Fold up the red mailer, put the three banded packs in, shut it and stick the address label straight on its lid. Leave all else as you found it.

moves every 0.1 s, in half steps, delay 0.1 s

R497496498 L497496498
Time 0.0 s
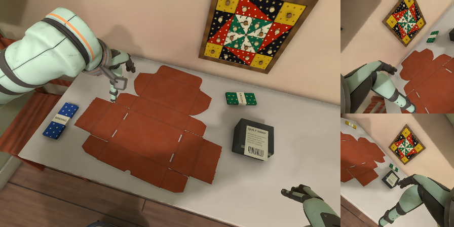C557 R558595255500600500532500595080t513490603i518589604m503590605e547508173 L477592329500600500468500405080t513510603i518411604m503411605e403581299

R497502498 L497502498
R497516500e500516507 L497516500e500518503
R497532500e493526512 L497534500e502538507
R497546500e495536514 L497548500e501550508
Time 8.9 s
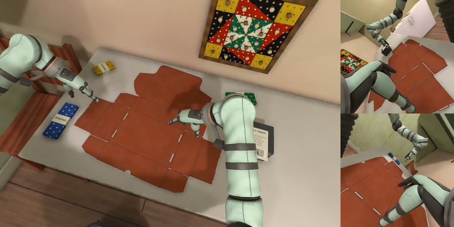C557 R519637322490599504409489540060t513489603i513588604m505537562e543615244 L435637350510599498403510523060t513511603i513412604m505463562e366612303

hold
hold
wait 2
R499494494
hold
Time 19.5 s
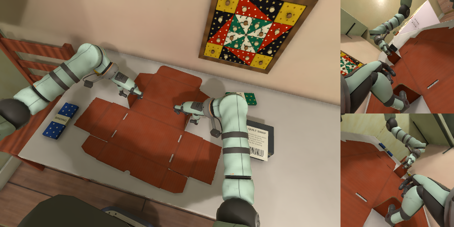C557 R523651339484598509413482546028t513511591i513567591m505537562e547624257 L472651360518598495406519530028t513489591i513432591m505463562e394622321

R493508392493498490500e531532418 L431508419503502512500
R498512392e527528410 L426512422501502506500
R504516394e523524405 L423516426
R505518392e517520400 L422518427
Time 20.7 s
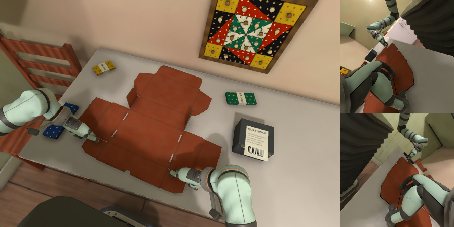C557 R520663288491599505412489546028t513511591i513567591m505537562e552639207 L437663322510599497405510530028t513489591i513432591m505463562e353633292

R500498497
hold
R498504496 L500502497
R498514496 L498514499
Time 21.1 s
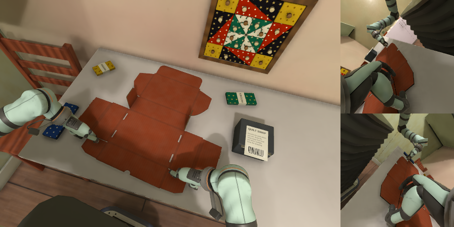C557 R520664287491599505412489546028t513511591i513567591m505537562e552639207 L437663322510599497405510530028t513489591i513432591m505463562e353633292

R497516498501502498500 L500516497
R494508501 L502510497
R492500501500500500500 L506502495
R486500502 L512498494
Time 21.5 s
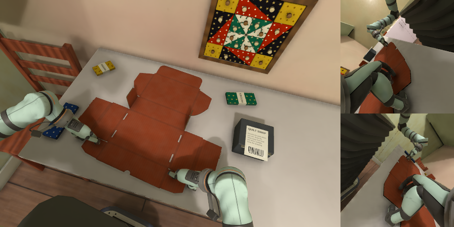C557 R519667287491599505412490547028t513511591i513567591m505537562e551640206 L438666322510599497405510530028t513489591i513432591m505463562e354635291

R485498504 L513498492
R486498505 L512498494
R490494503 L508492496
R494486501 L505484496
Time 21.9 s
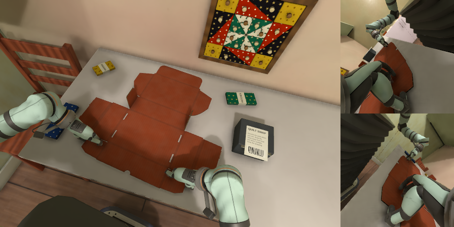C557 R517666288491600505412490546030t513509591i513567591m505537562e550640207 L440666321510600497405510530030t513491591i513432591m505463562e355635292

R494478501 L502478497
R494474501t500503498 L504476495t499497498
R493474500t500504498 L504476495t499496498
R493476500 L506476495
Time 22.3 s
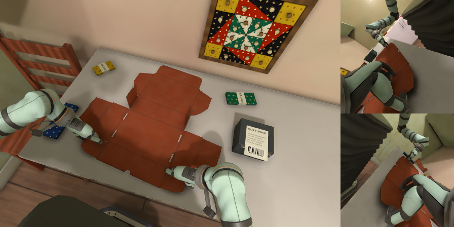C557 R517662289491599505412490546030t513509591i513567591m505537562e552639208 L440662321510600497405510530031t513491591i513432591m505463562e354634294

R492476501 L509476494t500496498
R489476502t500504498e500498513 L509476494t500496498
R488480503 L512480494498500499500t500496498
R484486505502500504500 L516486492498500496500t500496498
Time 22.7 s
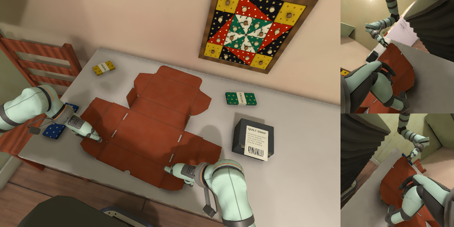C557 R515658289491600505412490547029t513511591i513567591m505537562e554637210 L441658320510600497405510530029t513489590i513432591m505463562e354632296

R476488509 L524486488498500493500e517514500
R463484513502500507500 L535482483e525516506
R455484517 L544486481496500495500
R450492520501498508500t500506498 L550494480496502492500
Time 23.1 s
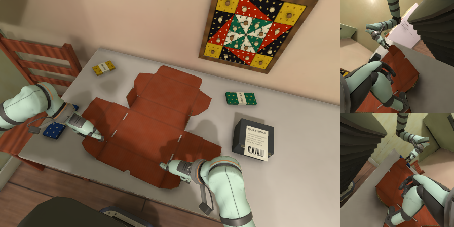C557 R511652290490599507412488547031t512508591i513567591m505537562e554637213 L445652318511599498405512530030t512490590i513432591m505463562e357632298

R451502523503498512500t501507498 L550504480494502491500
R452514524504500515500t503506498 L549514484492500487500t502497499
R457524525507500518500t504501500e448540499 L547522487490500483500t504502501
R461526523508500519500t504495502e443542490 L541526488492500481500t504506503
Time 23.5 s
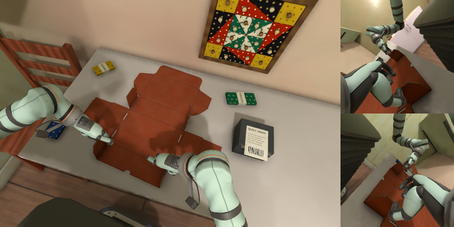C557 R501649294485598509413482546018t511521587i513567591m505537562e552638220 L455649313518598495406518530018t511479587i513432591m505463562e363634301

R464526518507500520500t503491503e447536488 L537524487493500480500t503509503
R466516509508500516500t501494502e456526489 L532516484494500481500t501506501
R470518503509500512500t500495501e460522490 L526520482497500488500t500505501
R478524503506500509500e464518491 L521524486499500492500
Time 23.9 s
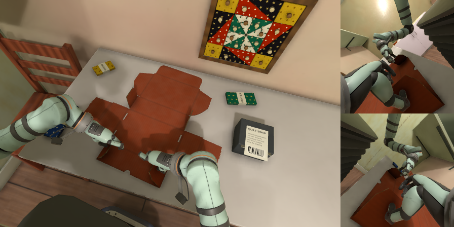C557 R493655298473595514416469545027t514512590i513567591m505537562e542646218 L464655311530595490410531529028t514489590i513432591m505463562e368642294

R484528505t500497500e471514496 L514528491
R489528504 L511526496t499501500
R492524501t499499500 L508524496t499500500
R494520501500500497500 L502520497500500503500
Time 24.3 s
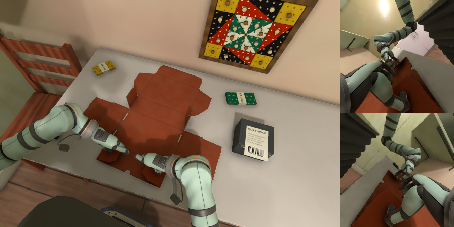C557 R490661300470594516417466544030t514509591i513567591m505537562e535649217 L467661309532594490410534529030t514491591i513432591m505463562e371645289

R498514499 L500512497t499499500
Rt499501500 L500506497
R504496498 L497494500500500497500t500499500
R511474496502500504500 L491474506498500493500e493498500
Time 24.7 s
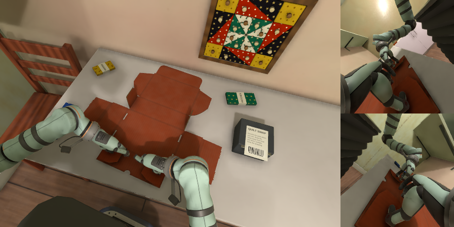C557 R490663299472595515416468544029t513511591i513567591m505537562e534649217 L467663309531595490410532529029t512490591i513432591m505463562e372646288

R519456492502500507500 L481456508t501499499e484490508
R525454486500500503500 L472454507500500500500
R529458484499500494500 L468458509502500507500
R535464483494500488500 L463464513503500512500
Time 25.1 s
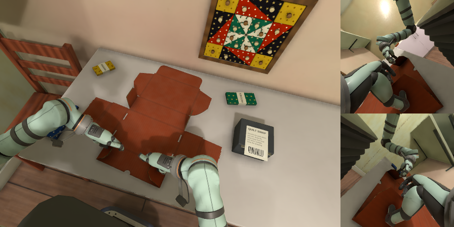C557 R495655298470594516417466544029t513510591i513567591m505537562e539647216 L462655311532594490410534528028t513489590i513432591m505463562e368643290

R534468488492500484500e545468516 L466468515505500516500t499501500
R529466494490500483500e544466528 L476466515506500519500
R520462500489500482500e546460539 L486462512506500522500
R512460504488500479500e543454549 L494460511506500522500
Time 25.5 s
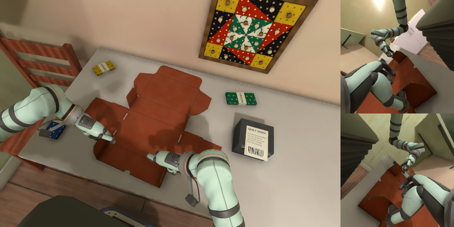C557 R502648296482598510414479546029t513510591i513567591m505537562e550640219 L456647315520598494407521529028t513489590i513432591m505463562e363635299

R505468504492500484500 L498466509505500516500
R502484501
hold
hold
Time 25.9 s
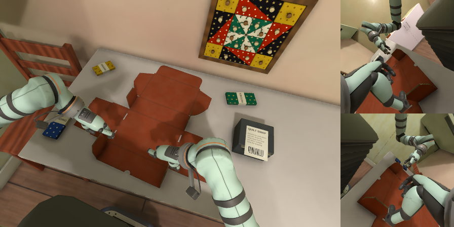C557 R503643296491599505412490547029t513510591i513567591m505537562e556633226 L455643317510599497405511530029t513489590i513432591m505463562e364628309

hold
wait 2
R498498499 L501498498
R498498499
L500498497
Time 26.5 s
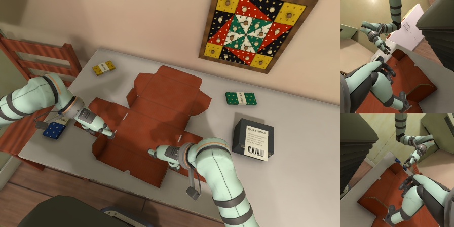C557 R503643296491599505412489547029t513510591i513567591m505537562e556633226 L455643317510599497405511530029t513489590i513432591m505463562e364628309

hold
hold
R471496509501498496500t500503500i500497500 L489502522500502497500
R440496520503496492500t501509500i501492500 L479504549498502493500
R419496529507496490500t501510500e461510566 L468506571497500490500e489502492
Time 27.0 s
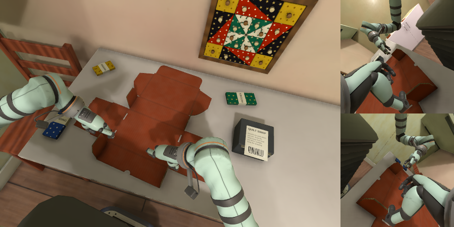C557 R501643297492600505412490546028t513511591i513567591m505537562e555633229 L454643318511599497405512530029t513489590i513432591m505463562e364628308

R407494531507496490500t501506499i501495499m500500499e448512573 L461510583497498488500e493504492
R402492532507496490500t500497500i500499500m500500501e440506577 L461510586497500488500e498500499
R400492530508496489500t500501500i500495500m500500501e436500577 L461510586497500488500e505496506
R403494530508496489500t500504500i500498500m500500501e431496573 L462510584497500488500e510494513
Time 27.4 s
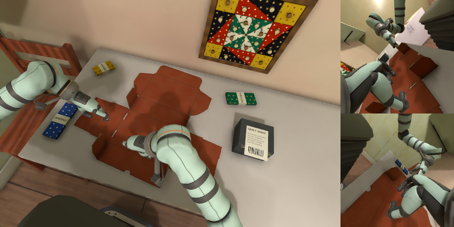C557 R482642305499600509410495543017t514519590i514560591m505537562e545635245 L447645336520598493407521530029t513489590i513432591m505463562e362628307

R405494531507496490500t501509497i502489496m500500498e427494568 L462512584497500488500e515494516
R405496531507496490500t501500500i500498500m500500499e428486564 L459520579496498485500
R409498529507496490500t501501500e445468564 L458528571496498482500
R429508522508496493500t501507498i501494498m500500499e470464550 L461534556497500480500
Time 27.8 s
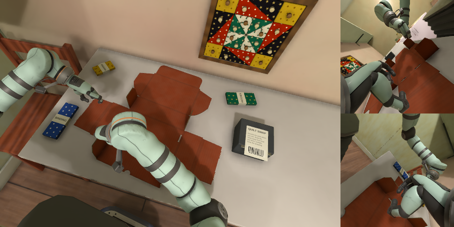C557 R461642312508599514408502540008t514523589i515552589m505537561e530633260 L439649355531595489410532529029t513489590i513432591m505463562e365627310

R456518512505498496500t500500501i500501501m500500501e487474530 L469532539498500483500
R482512504t500499501e496488512 L483518520499500492500
hold
hold
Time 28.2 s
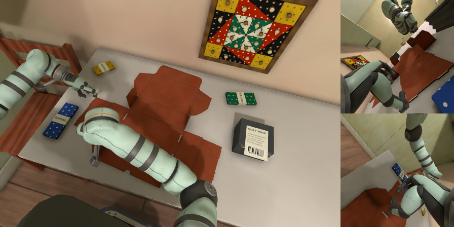C557 R450645316512598518408504539008t515524590i515553591m505537562e526627268 L432656364542590486415544528029t513489590i513432591m505463562e369627312

hold
hold
hold
hold
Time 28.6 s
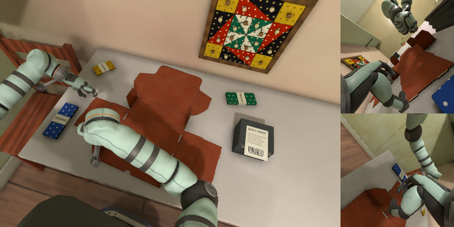C557 R450645316512598518408504539010t515523591i515555592m505537562e526627268 L432656364542590487415544528029t513489590i513432591m505463562e369627312

hold
hold
R502504497t500505500i500495500
R502514497e510496500
R502520497i500495500e516490502
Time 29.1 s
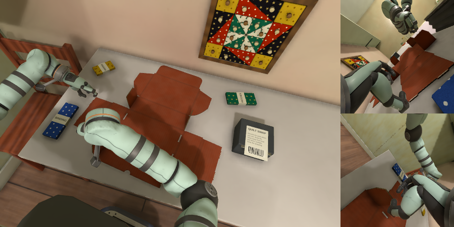C557 R450645316512598518408504539009t515524591i515554592m505537562e526627268 L432656364542590487415544528029t513489590i513432591m505463562e369627312

R504522498i501495500e511498498
R502522497t500501500i501495500
R502516497t500501500i501495500
R501506498t500503500i500495500
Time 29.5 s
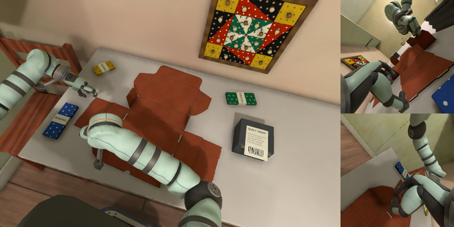C557 R450651316512598518408504539001t515528591i516548592m505537562e528627267 L432656364542590487414544528029t513489590i513432591m505463562e369627312

Rt500504500
Rt500504499i500497499
Rt500500499i500499499
R502488497502500504500t501508495i502491494m500500499
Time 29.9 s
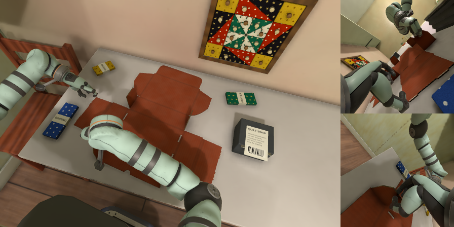C557 R450652316512598518408504539000t515531591i516544592m505537562e528627267 L432656364542590487415544528029t513489590i513432591m505463562e369627312

R502478497504500508500t503515490i504485488m500500497
R502468497504500511500t504521486i505481484
R501464496504500511500t503520486m500500497
R500468497504500511500t503521486m500500497
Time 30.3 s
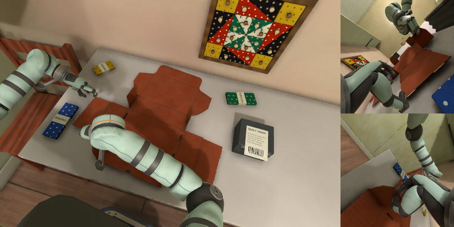C557 R450648316507598520408498539000t515531590i516543591m505537560e530627266 L432656364542590487415544528029t513489590i513432591m505463562e369627312

R501474498503500510500i505481483
R502484497m500500497
R501492496502500501500
hold
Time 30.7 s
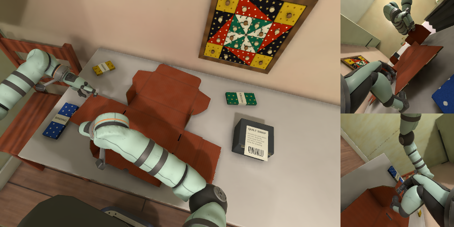C557 R450643316501598522408492539000t515532591i516543592m505537557e531627265 L432656364542590487415544528029t513489590i513432591m505463562e369627312

Rt504521485m500500498
hold
hold
Rm500501498 L506510495500498500500
L512522494
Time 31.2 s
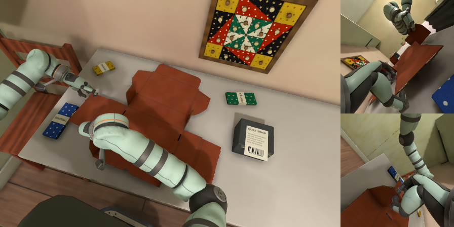C557 R450643316501597522408492539000t515532591i516543592m505537554e531627265 L432656364542590487414544528029t513489590i513432591m505463562e369627312

L517516490
L521504488
L523496489
L520490490
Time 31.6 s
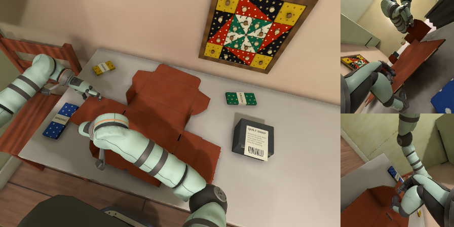C557 R450643316501597522408492539000t515532591i516543592m505538553e531627265 L436659363542590487414544527029t513489590i513432591m505463562e371629311

L513480492
R501500498 L508474493
R501516496498498496500 L510476493502500504500
R498534493497498490500 L513478492502500507500
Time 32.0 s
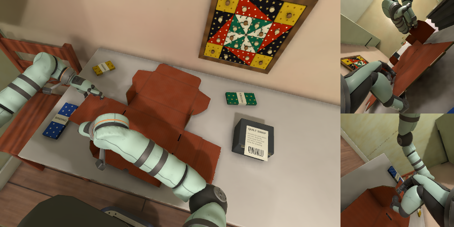C557 R450644316501598522408492539000t515532590i516543592m505538553e531627265 L439656362541590487414543527029t513489590i513432591m505463562e371629311

R498542493497498490500 L515480494501500508500t501500500
R498540493497500490500 L519476492503500510500
R499524494498500493500 L535458483505500516500
L552440477508500523500t500499500
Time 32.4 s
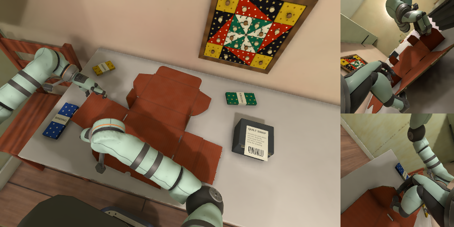C557 R449652315508598520408500538000t515532590i516543592m505538553e529629265 L443651360534593489411536528029t513490591i513432591m505463562e371627312

L566436472507500520500
L573442469505500516500
L577454467503500512500
L579466467503500510500t499499500
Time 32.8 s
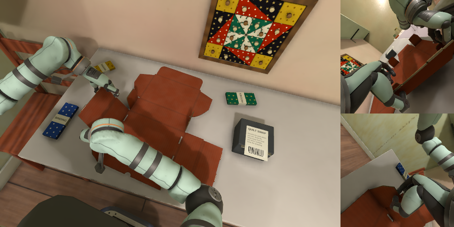C557 R449652315508598519407500538000t515532590i516543592m505538553e529628265 L456639355520598494407521529028t513489591i513432591m505463562e374621319

L581480465502500507500e560496517
L583494465502500504500
L583508465
L575518466500500497500t499500499
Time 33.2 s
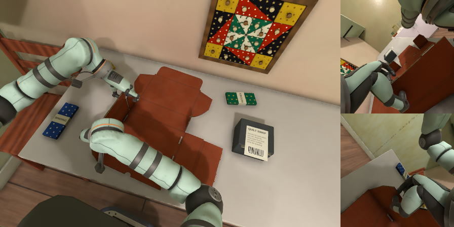C557 R449652315508598519407501538000t515532590i516543592m505538553e529628265 L474637347515599495406516529028t513489591i513432591m505463562e386619323

L546514479
L514506491t500499499
hold
Lm500502500
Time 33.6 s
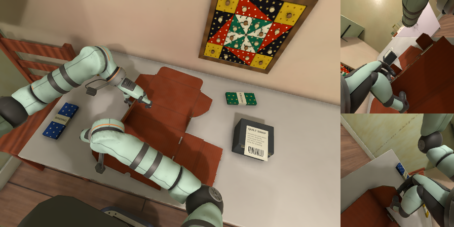C557 R450652315508598519407500538000t515532590i516543592m505538553e529628265 L482639344515599495406516530029t512490591i513432591m505462563e394621322

hold
R501498498
Lt501498499
Lm500503500
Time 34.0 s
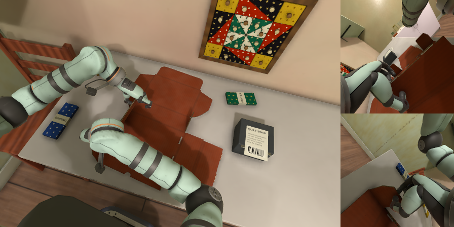C557 R450652315509598519407501538000t515532590i516543592m505538553e529628265 L482639344516599495406516530029t512489590i513432591m505462562e394621322

L500498497
hold
hold
hold
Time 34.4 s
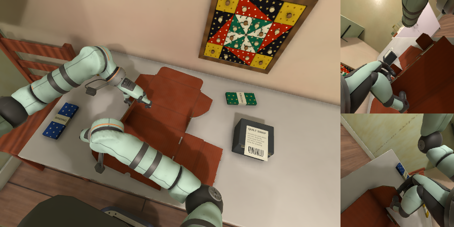C557 R449652315509598519407501538000t515532590i516543592m505538553e529628265 L482639344516599495406516530029t512489591i513432591m505463562e394621322

Lt501498499
Rt504520486i505481483 Lm500502501
Rt501510494i502490493 L488492503
Rt500499500i500499500 L466482512
Ri500501500 L444476521t501498499
Rt500498500i500502500 L428474526
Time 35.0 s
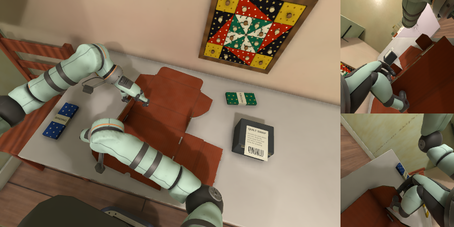C557 R450652315508598519407501538000t515531590i516543592m505538553e529628265 L479637345516599495406517530027t513489590i513432591m505464562e391620323

R500488497t500498500i500503500 L421474529m501500500
R501474498498500499500t500496500i499504500 L423472530t500501500m500498500
R504458498t500491500i499511500m500499504 L436464520504500501500t499502501m500498499
R507444498498500496500t499487500i498515499m500498506 L456452505512498504500
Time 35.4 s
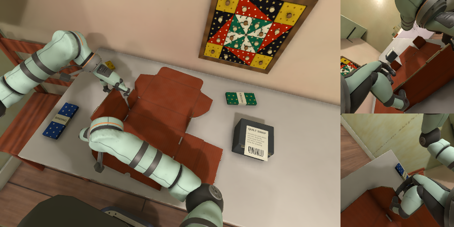C557 R449650315509598519407501538001t515529590i516546592m505538553e529627266 L462632352517598495406517529026t514487590i513432591m506465563e378616323

R523444499498500496500t499488501i498515499m500499506 L480444490518498509500e481472508
R547452500498500496500m500500505 L498442479523498509500
R569462501495500496500t499498500m500501504 L507458480517498508500
R583468502494500498500i500501500e556476485
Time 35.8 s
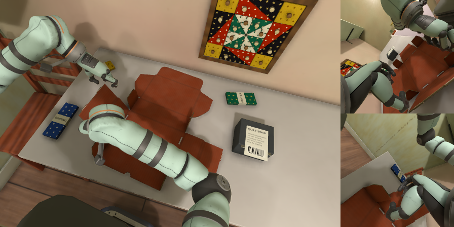C557 R455639316512598517408504538021t514516591i514562591m505536559e534619270 L456621352512599508405509530028t513489591i513432591m505463562e373610325

R580476502m500500502e553484479
R566480502497500498500e544484481 L500498497500500500500
R543486502
R518492499
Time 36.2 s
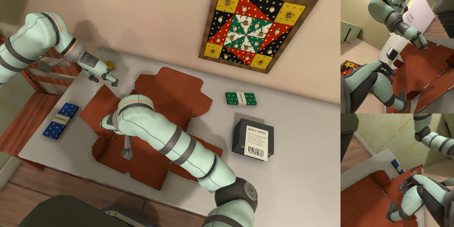C557 R472634316513598514408506538021t513516591i514563591m505537562e545615267 L457619351510599511405507530028t513489591i513432591m505463562e372608325

hold
hold
hold
Lt501501501i500499502m500500501
Lt501504507i500494509m499499512
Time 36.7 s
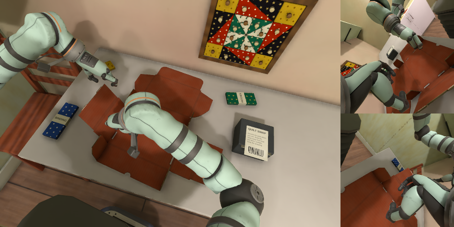C557 R474633316513598514408507538021t513516591i514563591m505536562e547614266 L457619351511599511405507530028t513489591i513432591m505463562e372608325

Lt502511512i502486513m499489530
Lt500518511i503482510m498463540
Lt499517506i505486504m499454530
Lt500510501i502494500m499459513
